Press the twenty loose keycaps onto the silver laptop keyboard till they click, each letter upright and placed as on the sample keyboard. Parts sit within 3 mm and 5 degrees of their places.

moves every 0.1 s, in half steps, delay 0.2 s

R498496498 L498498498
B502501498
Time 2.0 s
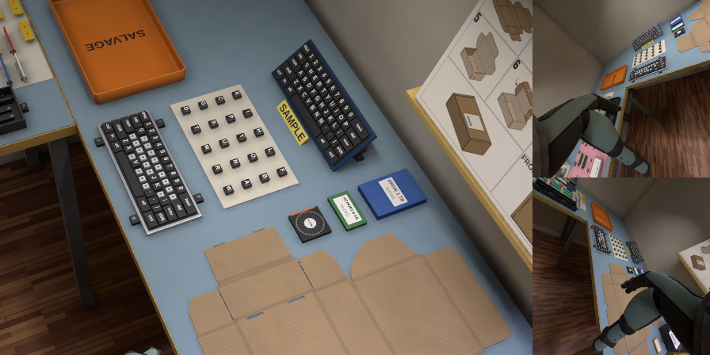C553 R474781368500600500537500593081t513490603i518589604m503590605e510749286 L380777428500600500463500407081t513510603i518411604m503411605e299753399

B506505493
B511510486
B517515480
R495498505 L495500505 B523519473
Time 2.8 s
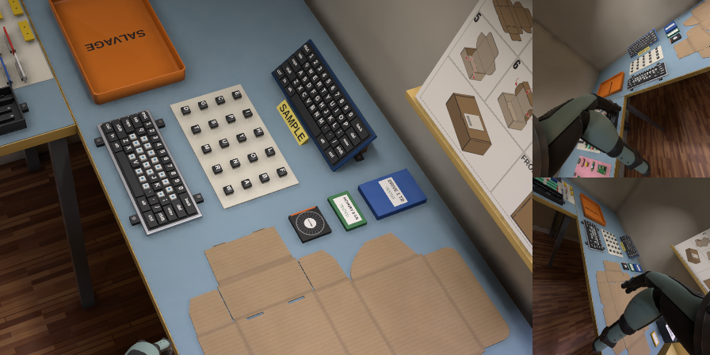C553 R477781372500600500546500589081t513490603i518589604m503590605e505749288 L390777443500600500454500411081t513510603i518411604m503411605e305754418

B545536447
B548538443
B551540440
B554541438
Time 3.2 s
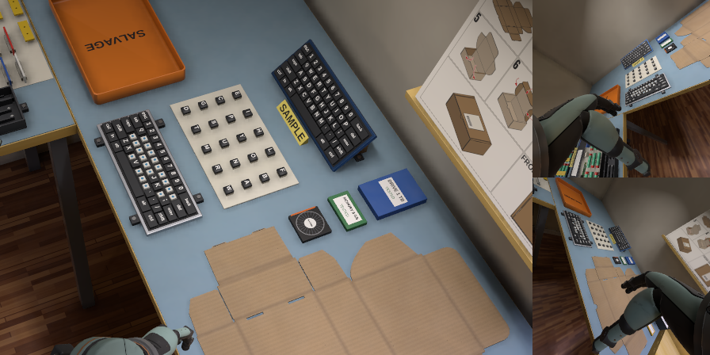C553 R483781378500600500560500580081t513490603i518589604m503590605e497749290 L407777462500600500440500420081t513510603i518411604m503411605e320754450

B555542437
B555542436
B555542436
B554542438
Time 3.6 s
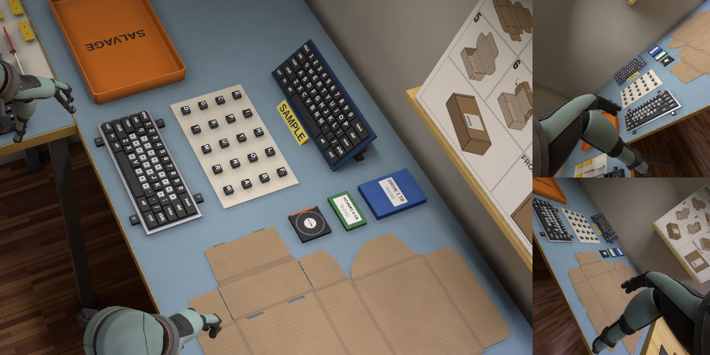C553 R491781385500600500574500567081t513490603i518589604m503590605e488749296 L433777482500600500426500433081t513510603i518411604m503411605e345753486

B553541439
B551539441
B548538443
B545536447
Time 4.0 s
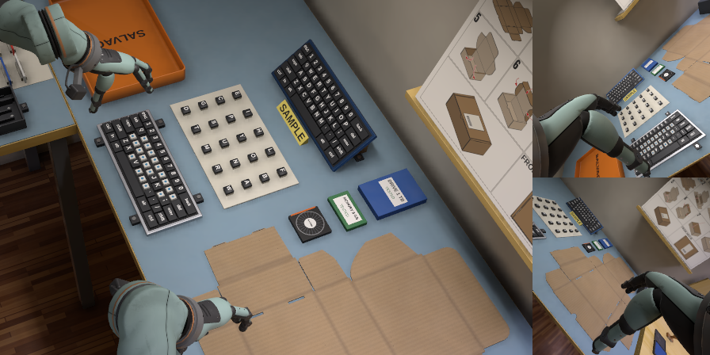C553 R500781390500600500586500551081t513490603i518589604m503590605e480749303 L462777496500600500414500449081t513510603i518411604m503411605e377753518

B541533452
B537529457
B532526462
B527522468
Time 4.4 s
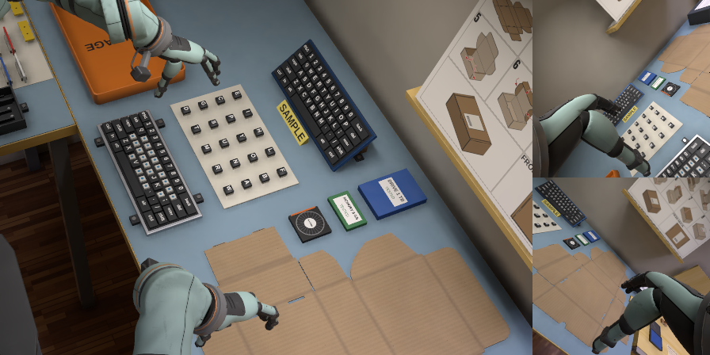C553 R509781393500600500593500537081t513490603i518589604m503590605e474749310 L488777503500600500407500463081t513510603i518411604m503411605e408753539

B522518474
B516513480
B511509487
B505504494
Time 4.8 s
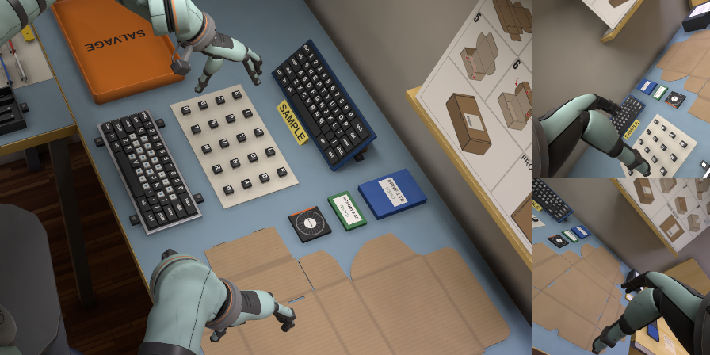C553 R514781394500600500596500528081t513490603i518589604m503590605e471749314 L504777505500600500404500472081t513510603i518411604m503411605e429753550

hold
hold
hold
hold
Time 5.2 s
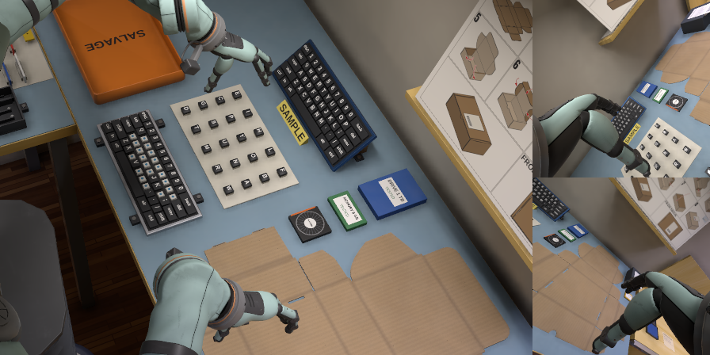C553 R514781393500600500596500526081t513490603i518589604m503590605e471749315 L506777505500600500404500474081t513510603i518411604m503411605e434753552

hold
hold
hold
hold
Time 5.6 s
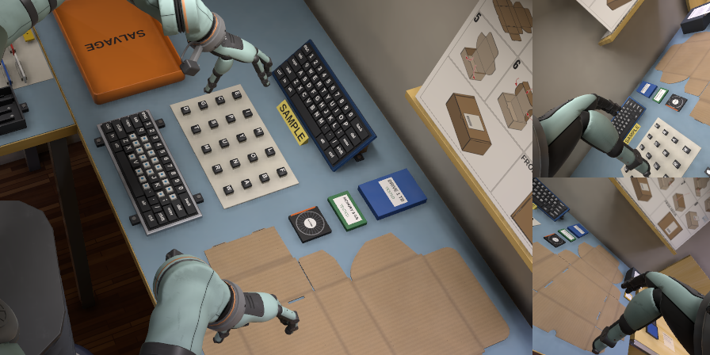C553 R515781393500600500596500526081t513490603i518589604m503590605e471749316 L506777505500600500404500474081t513510603i518411604m503411605e434753552

R498500500 L498500500
R500514500e502502500 L500514500e501498504
R500532500500500502500e502508500 L500534500500500502500e501500508
R502544502e504522501 L502546502e503514509
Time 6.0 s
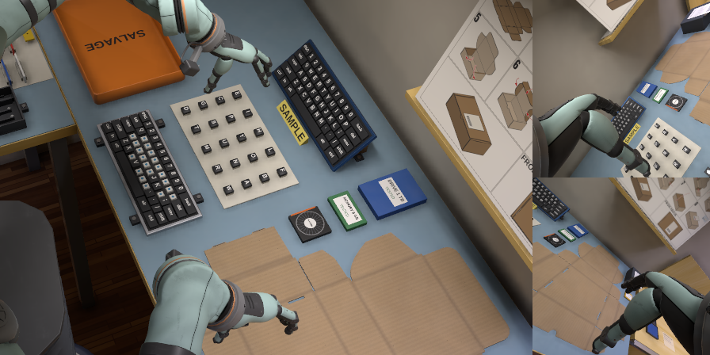C553 R515782393500600500596500526081t513490603i518589604m503590605e471749316 L506777505500600500404500474081t513510603i518411604m503411605e434754552

R502544500e504526499 L502544502e503518509
R496540499e504530499 L498538500e504522509
R494532499e504532499 L494530499e504522509
R494522499e504530499 L492522499e505520507
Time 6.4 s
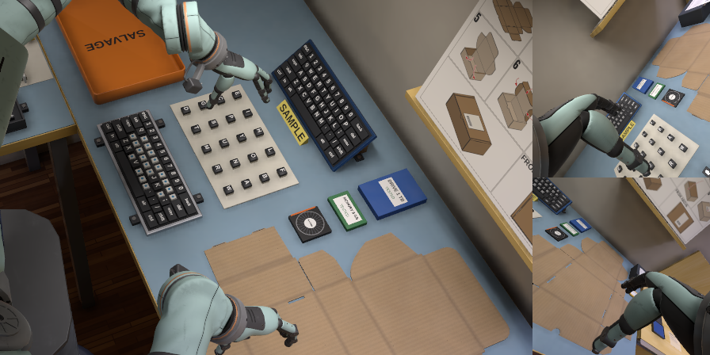C553 R515793393499600500596501526081t513490603i518589604m503590605e471753315 L507788505499600500404499473081t513510603i518411604m503411605e434756554

R494504499500500498500e502520500 L494504499500500498500e503508505
L496492499
R496494499
hold
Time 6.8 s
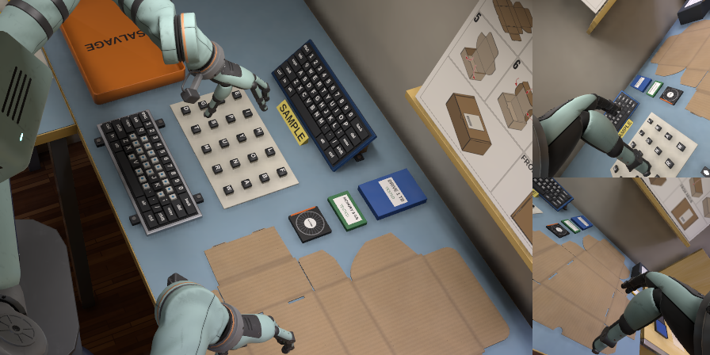C553 R515797393500600500596500526081t513490603i518589604m503590605e471758315 L506793505500600500404500474081t513510603i518411604m503411605e435759555

hold
hold
Lm500503500
Li498500500m500520498
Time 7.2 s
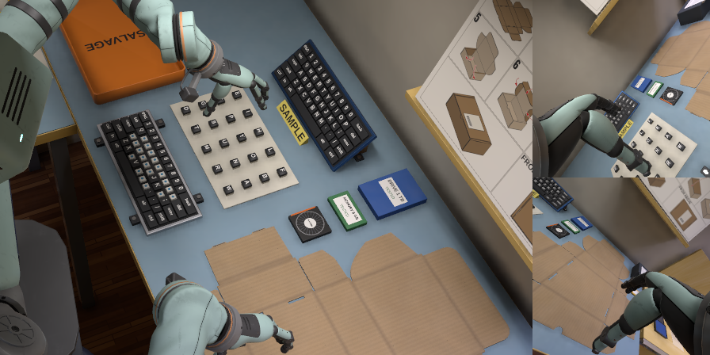C553 R514796393500600500596500526081t513490603i518589604m503590605e471758315 L506792505500600500404500474081t513510603i518411604m503411605e435758555

Li496500500m500543483
Li495500500m501547463
Lm502531463
Lm502512476
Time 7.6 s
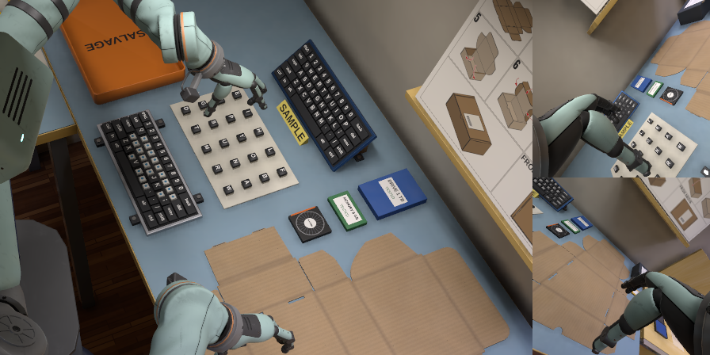C553 R515797393500600500596500526081t513490603i518589604m503590605e471758315 L506792505500600500404500474072t513510603i515411604m503442597e435758555

hold
Lm500501495
Lt500499501i500502501
L496500499500506500500t500493501i500507500
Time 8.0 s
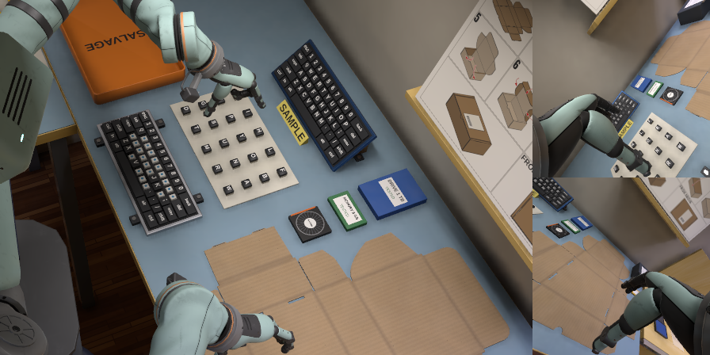C553 R515797393500600500596500526081t513490603i518589604m503590605e471758315 L506792505500600500404500474060t513510603i513413604m505463566e435758555

L496502499500514500500t500490499i500512493
L498506498500524500500t500488494i500512489
L499512494500532500500i500511487
L497514493498534498500i501510492
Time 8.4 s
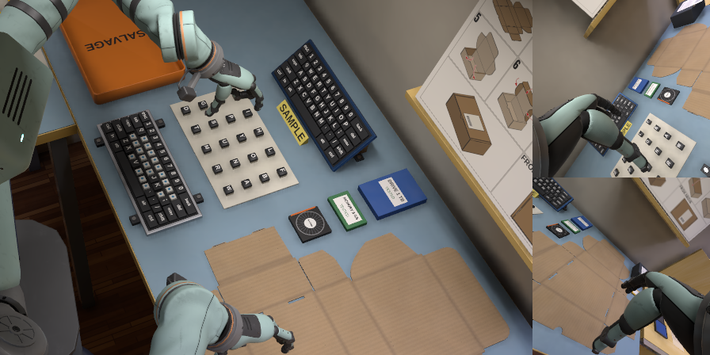C553 R515797393500600500596500526081t513490603i518589604m503590605e471758315 L506793505500600500402500481049t512504604i513424602m505463563e434759556

L497516493498536498500t497501492i501510496
L497520493500536500500i501509499
L497524493500536500500t499500488
L497528491500536500500t500494492i501505500
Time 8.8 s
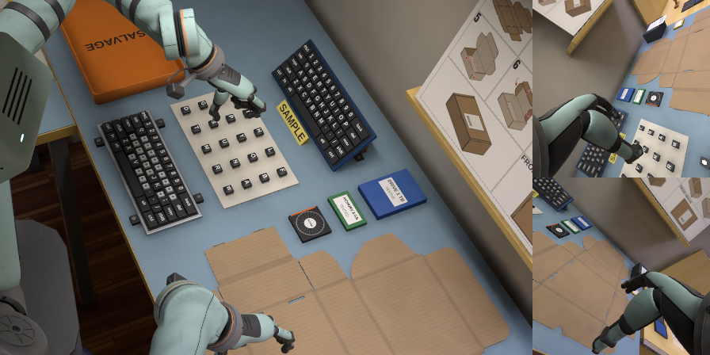C553 R515797393500600500596500526081t513490603i518589604m503590605e471758315 L506797503500600500400500508031t514493601i514436592m505463563e431764558

L497530491500534500500t501489495i501504500
L497532491500534500500t501490497i500503500
L497534491500536500500t500494499
L497538493500536500500
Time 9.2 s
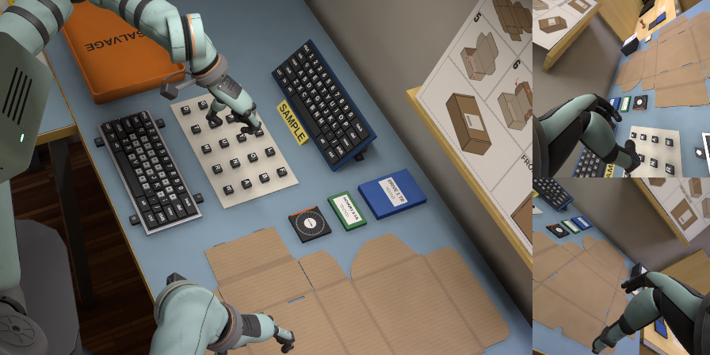C553 R515797393500600500596500526081t513490603i518589604m503590605e471758315 L506804501500600500406500535021t514486591i515443592m505463563e430770559

L497540493500536500500t500498500
L497542493498536500500t500497500
L499546496500536500500t501496500
L499550496500536498500t500498499i500503499m500500499
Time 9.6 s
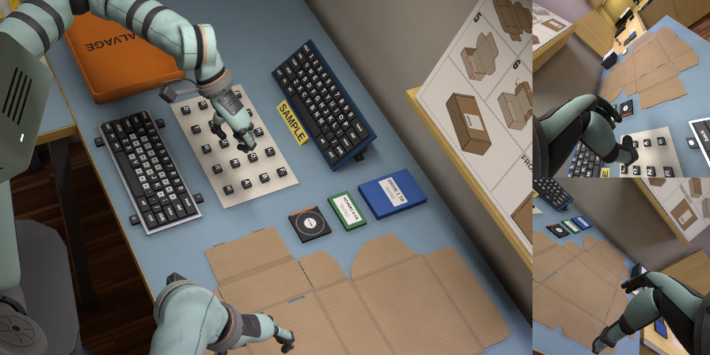C553 R515797393500600500596500526081t513490603i518589604m503590605e471758315 L506813500500600500420500559016t514482591i514443592m505463563e430777559

L497552495500536498500i500501500
L497556495500536500500t500498499i500503499
L498556498500534500500t501499500i500499500
L498548500500530500500m500500501
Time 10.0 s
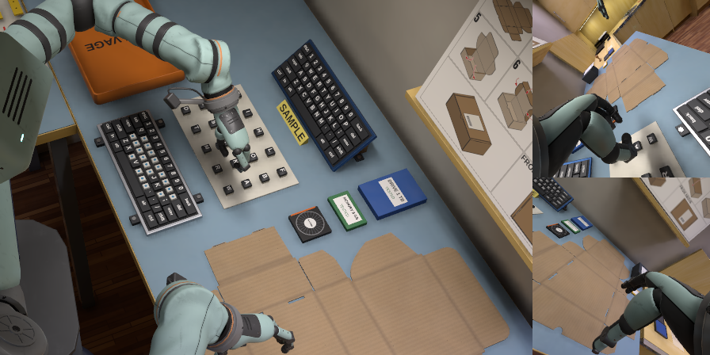C553 R515797393500600500596500526081t513490603i518589604m503590605e471758315 L506825499500600500439500579012t514479590i514445591m505463562e431786557

L498534500500522500500t500500501
L498518500502512500500
L498504498
hold
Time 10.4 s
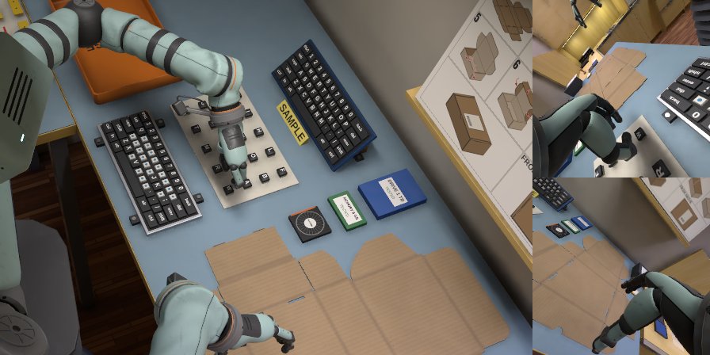C553 R515797393499600500596500526081t513490603i518589604m503590605e471758315 L506835499500600499456500590012t515478591i515444591m505463562e433794555

hold
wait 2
L496496501
L496494501
hold
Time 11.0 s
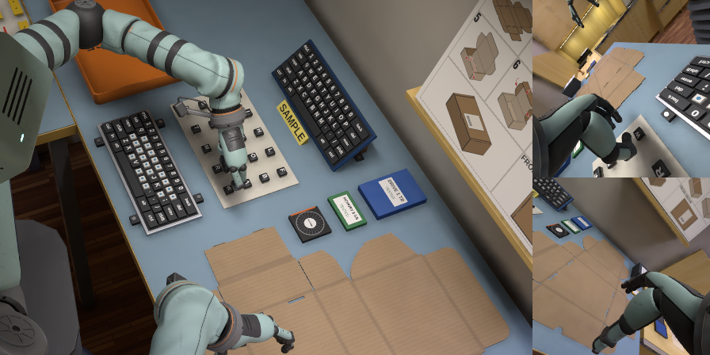C553 R515797393500600500596500526081t513490603i518589604m503590605e471758315 L506836498500600500457500590012t514478591i515444591m505463563e434794554

hold
hold
Le501512494
Le498534487
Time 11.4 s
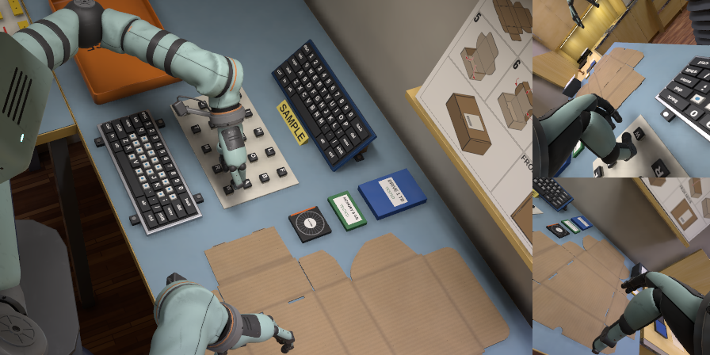C553 R515797393500600500596500526081t513490603i518589604m503590605e471758315 L506835499500600500457500590012t514478591i515444591m505463563e433794554

Le499550482
Le500554478
Le500550476
hold
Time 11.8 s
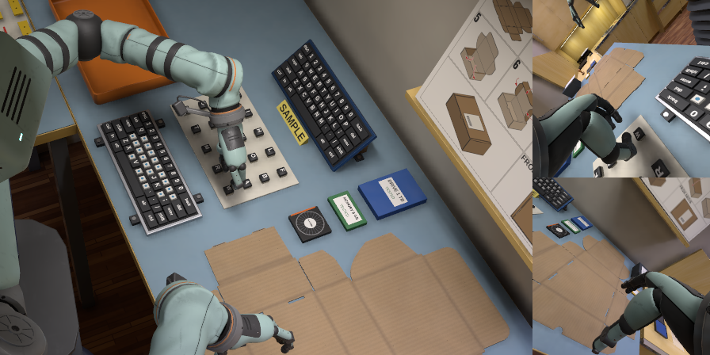C553 R514797393499600500596500526081t513490603i518589604m503590605e471758315 L506835499500600500457500590012t514478591i515444591m505463563e433800552

hold
L498514500500500498500
L498530498
L500532498
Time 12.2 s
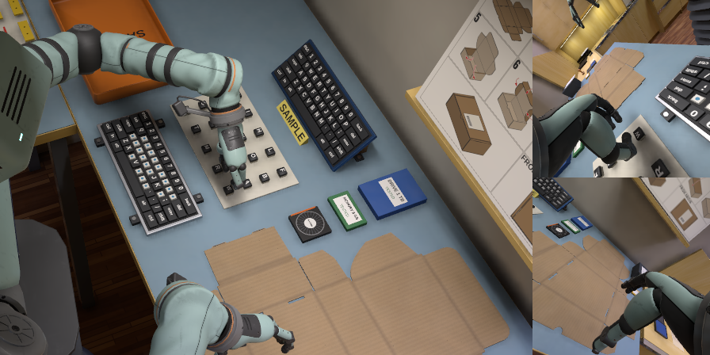C553 R515797393500600500596500526081t513490603i518589604m503590605e471758315 L506836499500600500457500590012t514478591i515444591m505463563e433806549

L500528500
L498520500
L498514500
L498508502
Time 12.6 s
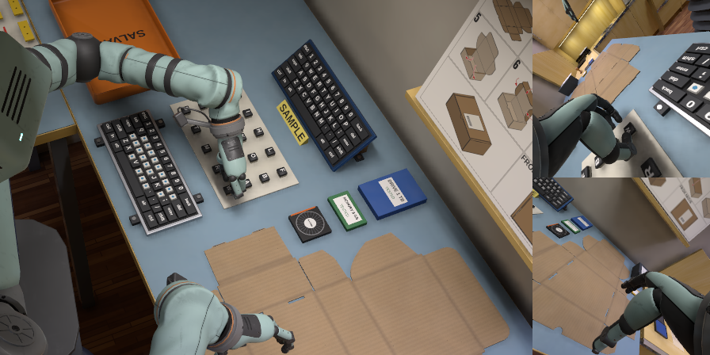C553 R515797393499600500596500526081t513490603i518589604m503590605e471758315 L506843498500600500457500590012t514478591i515444591m505463563e432810548

hold
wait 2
Lt500495499i500505500
hold
hold
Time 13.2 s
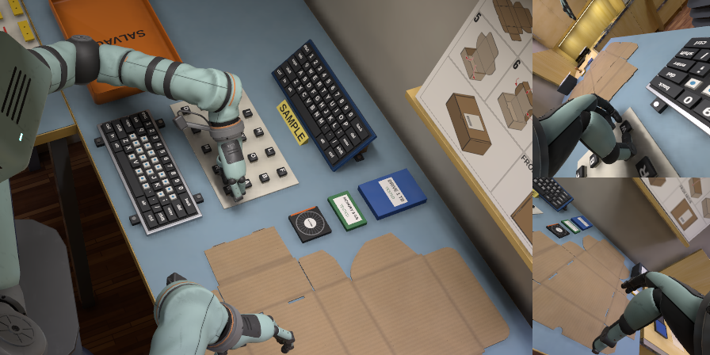C553 R515797393500600500596500526081t513490603i518589604m503590605e471758315 L506845499500600500457500590012t514478591i515444591m505463563e431811547

Li500505500
Lt500503500i500501500
Lt500501500i500502499m500500499
Lm500500497
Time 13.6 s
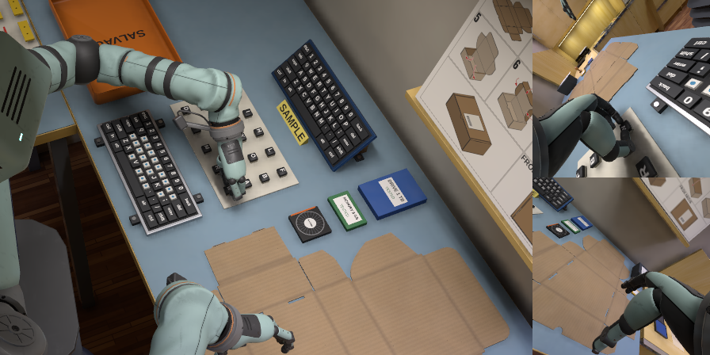C553 R515797393500600500596500526081t513490603i518589604m503590605e471758315 L506845499500600500457500590006t514474590i515448592m505463563e431811547

Lt500498499i500502499
L498496500m500500497
L498494500m500500497
L496488501
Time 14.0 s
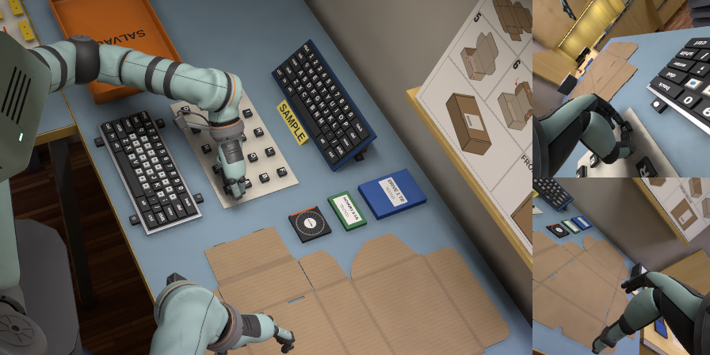C553 R515797393499600500596500526081t513490603i518589604m503590605e471758315 L506845499500600500457500590006t514475590i515449591m505463560e431811547

L493476503i500503499
L473468517e483490517
L438470540e445486535
L415478554e419480544
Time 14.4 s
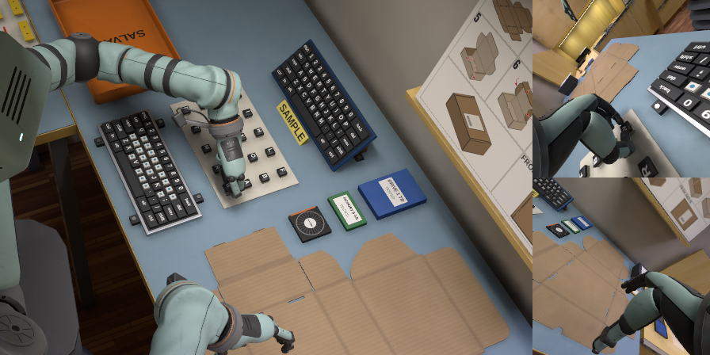C553 R515797393499600500596500526081t513490603i518589604m503590605e471758315 L505842499500600500457500590006t514474590i515449591m505463557e431810548

L410488559
L410498559
L410502559
L410502559
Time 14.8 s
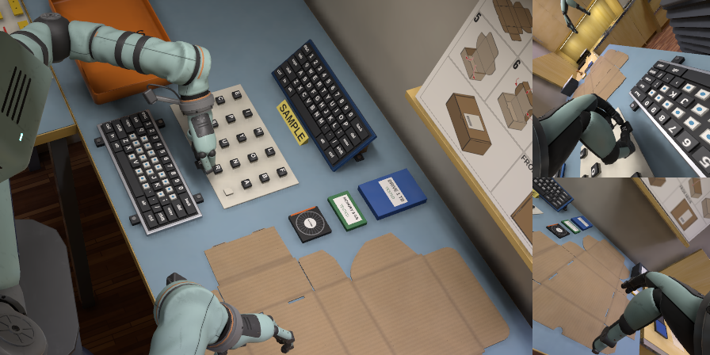C553 R514797393500600500596500526081t513490603i518589604m503590605e471758315 L489838510501600500456500590006t514474590i515449592m505463557e414806557

L410502559e403470511
L426508548
L452518530
L477520516
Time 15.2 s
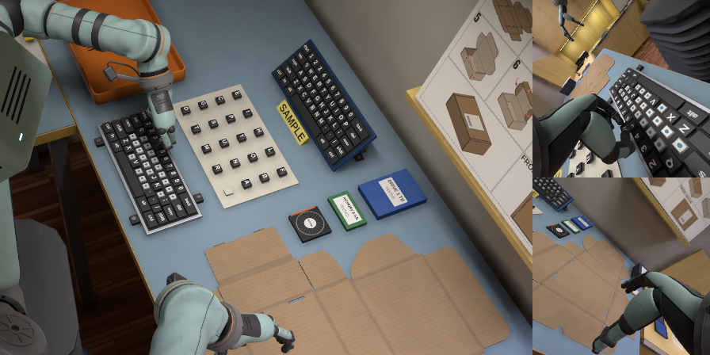C553 R515797393499600500596500526081t513490603i518589604m503590605e471758315 L470839523501600500456501590006t514474590i515449592m505463557e391799562

L491518504
L496512499
L498504500
hold
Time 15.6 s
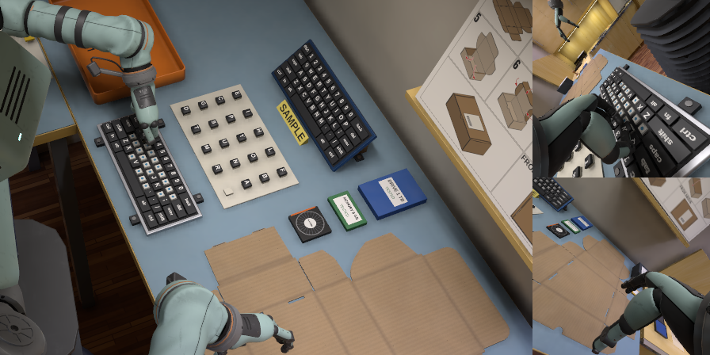C553 R515797393499600500596501526081t513490603i518589604m503590605e471758315 L464843527501600500457500590006t514474590i515449592m505463557e384799561

hold
hold
Lt500499500i500501500
Lt499500500i500501500
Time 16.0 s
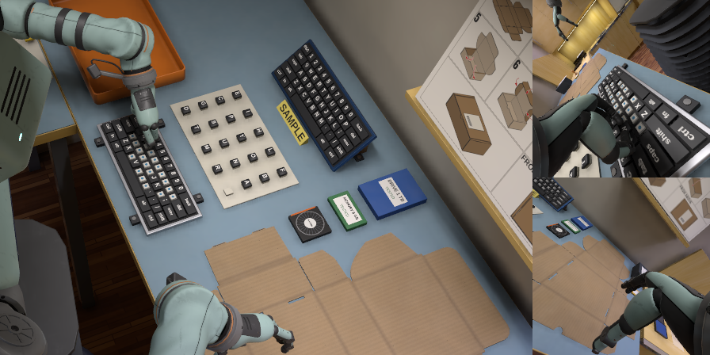C553 R514797393500600500596500526081t513490603i518589604m503590605e471758315 L463844527500600500457500590006t514474590i515449592m505463557e384799561

Lt500501500i500499500
Lt500502500i500498500
Lt500503500i500497500
Lt500504500i500497500
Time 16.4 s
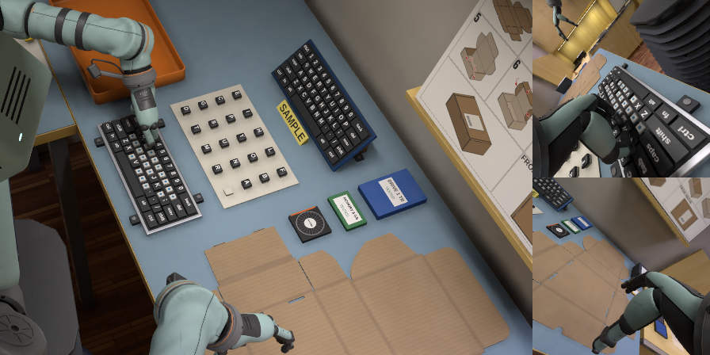C553 R514797393500600500596500526081t513490603i518589604m503590605e471758315 L463844527500600500457500590006t514475590i515449592m505463557e384799561

hold
hold
L500490500
L502476502
